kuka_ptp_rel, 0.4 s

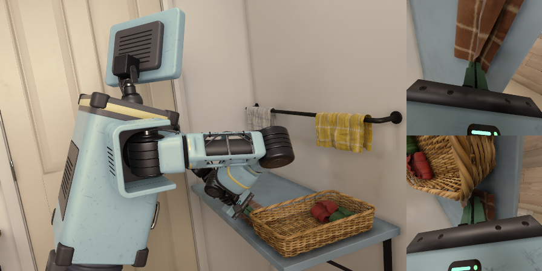R joints 109 20 -124 121 30 -84 37, 451 -97 834, 65 -8 -75, -75 9 -66, 2. L joints 104 33 -115 119 30 -70 9, 480 113 835, 58 -7 -81, -80 11 -59, 2. Torso joints 443. Base. Camera -166 -1042 1352, 42 89 -17, 89 -45 -13

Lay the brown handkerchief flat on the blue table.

R: PTP_REL {A1 -1.16, A2 -0.38, A3 -0.52, A4 -0.12, A5 -1.13, A6 -0.51, A7 0.77}
R: GRIP(4.5)
L: PTP_REL {A1 -1.14, A2 0.06, A3 -0.52, A4 0.21, A5 -1.61, A6 -0.22, A7 0.81}
L: GRIP(5.0)
